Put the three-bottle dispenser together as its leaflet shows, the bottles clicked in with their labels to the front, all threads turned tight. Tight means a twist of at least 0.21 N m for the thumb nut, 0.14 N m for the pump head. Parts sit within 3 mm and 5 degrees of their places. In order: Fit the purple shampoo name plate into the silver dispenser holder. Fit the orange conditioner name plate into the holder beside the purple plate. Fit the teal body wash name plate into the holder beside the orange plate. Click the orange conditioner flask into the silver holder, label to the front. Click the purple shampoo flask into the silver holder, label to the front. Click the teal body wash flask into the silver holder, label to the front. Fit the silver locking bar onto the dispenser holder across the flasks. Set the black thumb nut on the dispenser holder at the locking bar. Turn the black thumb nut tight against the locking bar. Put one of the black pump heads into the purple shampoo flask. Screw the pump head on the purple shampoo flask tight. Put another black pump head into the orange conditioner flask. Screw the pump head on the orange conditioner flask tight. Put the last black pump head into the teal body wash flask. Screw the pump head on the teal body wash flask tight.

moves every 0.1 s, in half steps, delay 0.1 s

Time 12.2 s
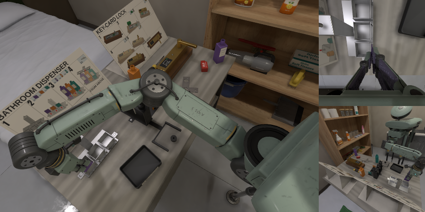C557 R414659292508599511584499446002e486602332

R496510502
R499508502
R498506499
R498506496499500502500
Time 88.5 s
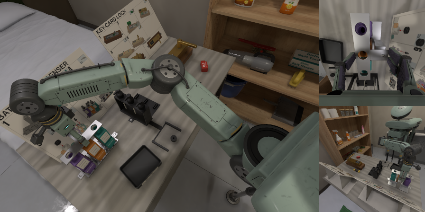C557 R411640313500600501416500554084e495595340

hold
hold
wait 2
R502506504497502500500
R503514505
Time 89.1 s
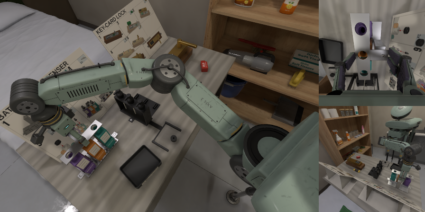C557 R411640313500600500416500554084e495595340

R502518504
R500520500
R501522498
R500522500
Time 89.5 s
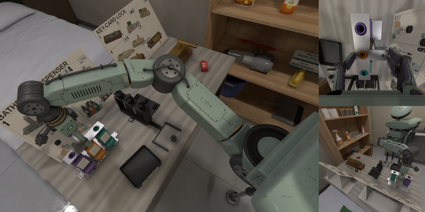C557 R411644314500600499416500554084e496597342

R500520500
R500516500
R500508500
hold
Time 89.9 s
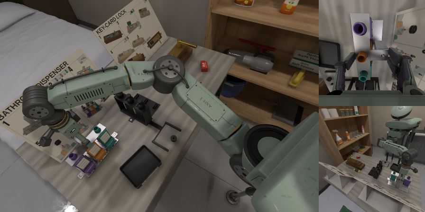C557 R411648313500600500416500554084e496599343

hold
R500504500498500499510
hold
hold
R500500500500500500500
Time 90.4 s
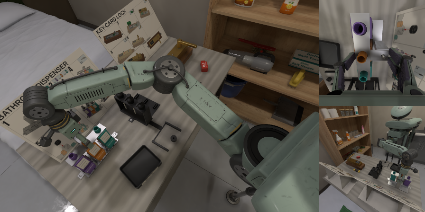C557 R411649313500600499416501554090e496599343

hold
hold
R500488500
R502476501
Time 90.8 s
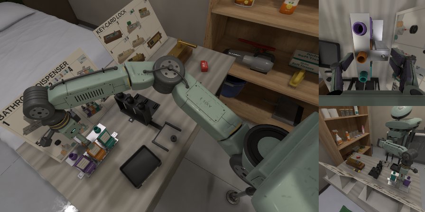C557 R411649313500600499416501554095e496599343

R510460501
R524448502e517470501
R557458507e549466526
R592480513500500500460e575472551
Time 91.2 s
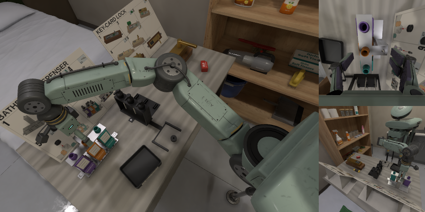C557 R414640314500600499416500554095e498595343

R605498516e588482560
R608508516e590494558
R607516513e580522560
R609520514500500497500e581530556
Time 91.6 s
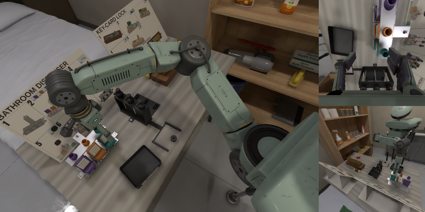C557 R435639317499600500416499554080e517591355

R610522515
R607524513
R606528514
R606532514
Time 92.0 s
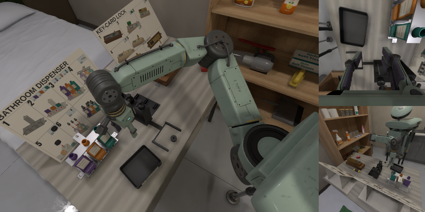C557 R459643320499600500416499554055e536596366

R606536514e606508517
R602540513e606506509
R597548512e600522506
R589556513e593538505
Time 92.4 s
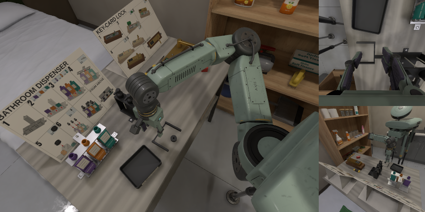C557 R482651323500600500416500554055e559599370

R569558509
R546556505
R524544502
R510528501
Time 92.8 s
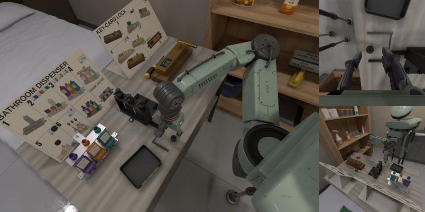C557 R497663325500600500416500554055e575607371

R503512500
hold
hold
hold
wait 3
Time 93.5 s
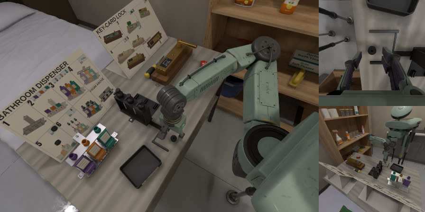C557 R499667325500600500416501554055e576609371

R500510500502500501488
R499522502
R500534503500500500500
R502538501
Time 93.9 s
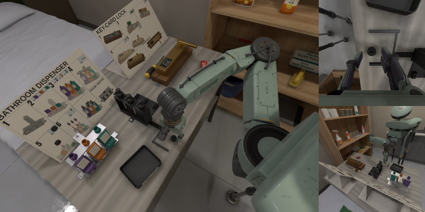C557 R499670325500600500416500554047e576610371

R500532500
R500524500
R500514500
hold
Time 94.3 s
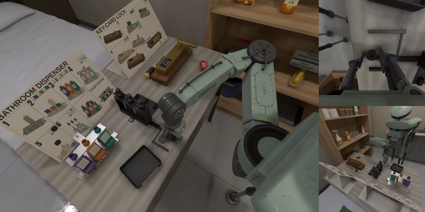C557 R499677325500600500416500554043e576613372

hold
R500498500500500500478
hold
R500500500
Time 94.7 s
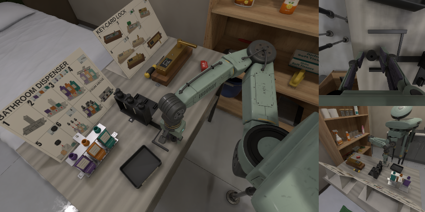C557 R499677325500600500416500554040e576613372

hold
hold
hold
hold
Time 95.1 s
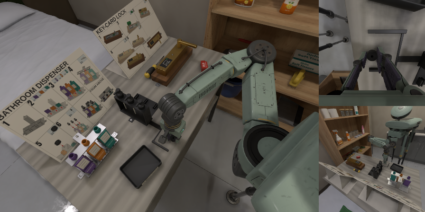C557 R499677325500600500416500554026e576613372

R500500500500500500493
R500500500500500500504
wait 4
R500490500
R498478499500494500500
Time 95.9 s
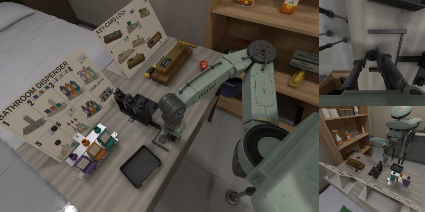C557 R499677325500600500416500554026e576613372

R490466499500472500500
R477458499500448500500
R467458498500432500500
R461462496500422500500
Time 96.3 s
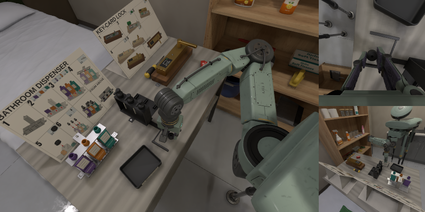C557 R495669325500600500404500530026e573612373

R459468496500416500500e442508506
R459472496500416500500e444508504
R461476496500416500500e449510504
R464478496500416500500e460486497
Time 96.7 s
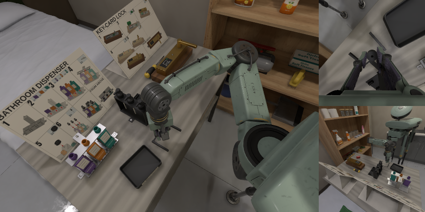C557 R487662324500600500405500468026e562614374

R466480497500416500500e463482494
R466480497500416500500e463492497
R464482499500416500500e468480494
R467484498502418501500e468486494
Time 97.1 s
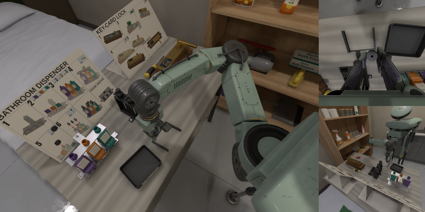C557 R479657323501600500444500417026e553613374

R469484497500418503500e472484492
R467484498500416500500e472482492
R467484498500416500500e465498494
R467484496500416500500e470488492
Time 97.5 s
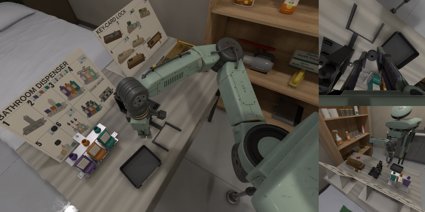C557 R471654323501600500504500400026e546609372

R469486497500418500500e472488492
R469484497500416500500e470496492
R466484497499416502500e472488489
R466484497499416502500e472488489
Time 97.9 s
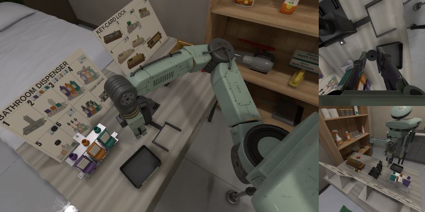C557 R464650322501600500562500422026e539607371

R467484496500416500500e462506492
R469486497502416501500e471490488
R467488498502418501500e474488488
R466484497500416500500e467504490
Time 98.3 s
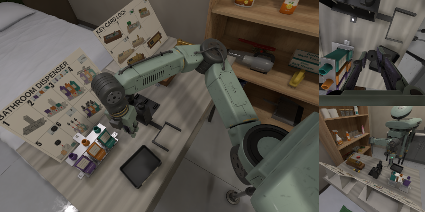C557 R457647321500600500597500475026e532605368

R463486497500416500500e469492487
R463486497500418500500e473484485
R464484496499418502500e468498486
R461484496499416502500e463504484
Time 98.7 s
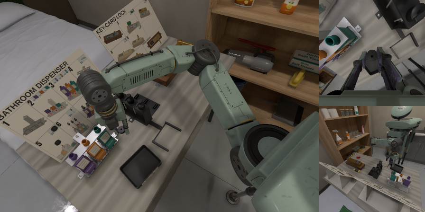C557 R449643321501600500593499537026e525604365

R459484496500418500500e469488481
R456484496502416501500e466488479
R453482497500418503500e459502478
R446482496500418500500e451508474
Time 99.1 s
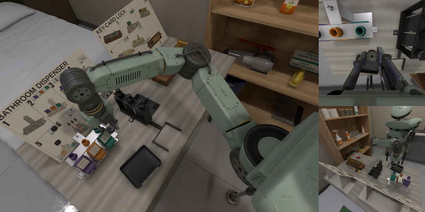C557 R439640320500600500552500585026e517603361

R434480494500426500500e442504463
R423478492502440501500e435498453
R406480490502466501500e428490436
R396486490502488501500
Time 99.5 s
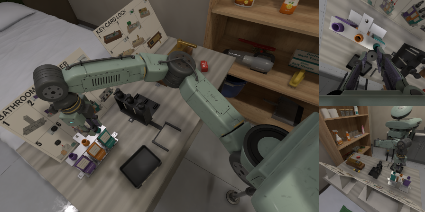C557 R424635319501600500505500600026e504604353

R410506491500498503500
R433524495
R462530499
R483526499
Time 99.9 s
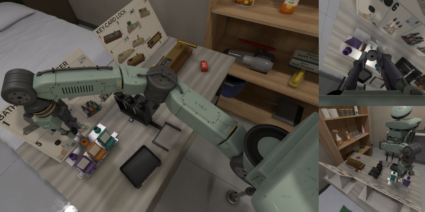C557 R406637317501600500502500600026e490604338

R496514499
hold
hold
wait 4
R501506498
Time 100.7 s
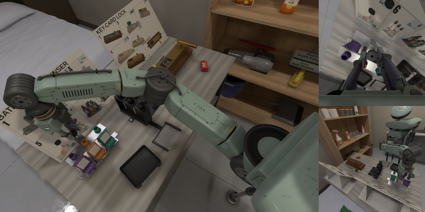C557 R405640317500600500503500600026e489606338

R501512498
R501514498
R500514500
R500516500
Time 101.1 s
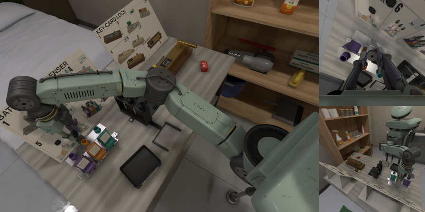C557 R405642317500600500503500600026e489607339

R502516501e503500505
hold
R500506500
hold
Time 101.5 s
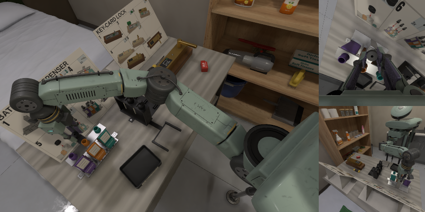C557 R405644317500600500503500600026e489607340

hold
R500506500500548500500
R500506500500596500500
R500506500500616500500e500494500
R500506500500616500500
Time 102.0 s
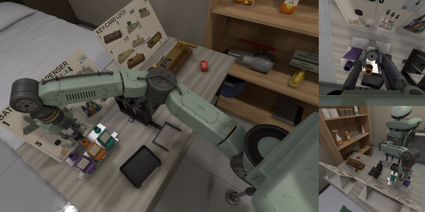C557 R405644317500600500547500588026e489608340

R500506500500616500500e503490500
R499506502498614499500
R499506502498614499500e501494498
R499506502500618500500
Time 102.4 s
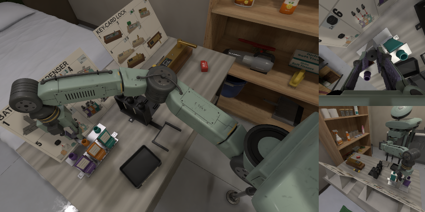C557 R405644317500600500598500522026e490605339

R499506502500618500500e503492500
R500506503500616500500
R500506503500618500500e503490500
R500506503500616500500
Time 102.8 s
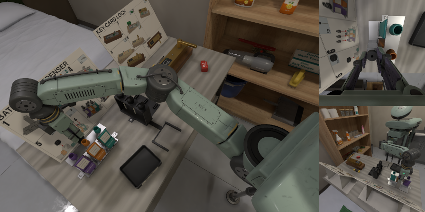C557 R405644317500600500579500439026e490604339

R502506501500618500500e503490500
R502506501500616500500
R502506501500616500500e503488500
R502506501501616498500
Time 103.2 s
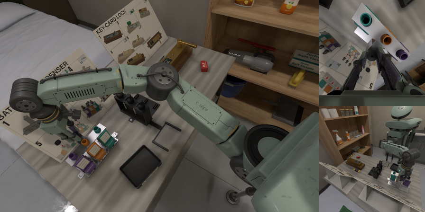C557 R405644317499600500504500400026e491602339

R502506501501618498500e503490497
R502506501500618500500e507484498
R502506501500614500500
R502506501498616499500e503488497
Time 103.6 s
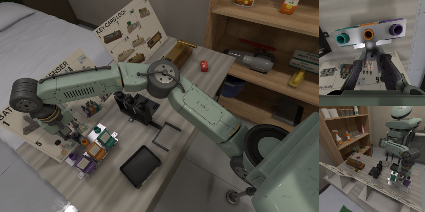C557 R405644317500600500426500433026e492598338

R503506500500618500500
R503506500501616498500
R501506498500614500500
R501506498500614500500
